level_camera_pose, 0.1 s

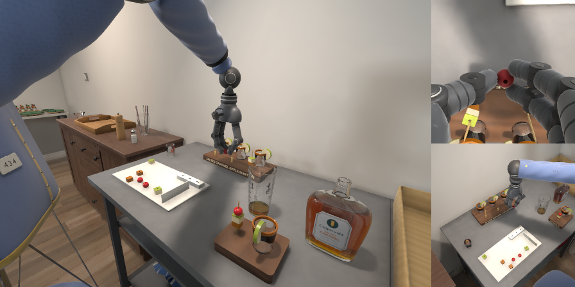R 46 266 726, -1 100 1, -72 -1 70, 10, tips 0 -18 176, 15 15 178, -15 14 178. Base. Camera 401, 0 32 95, 100 -1 0
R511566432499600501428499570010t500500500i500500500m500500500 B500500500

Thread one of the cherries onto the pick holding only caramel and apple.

R524563436500600501428499570000t500505498i500496499m500498499
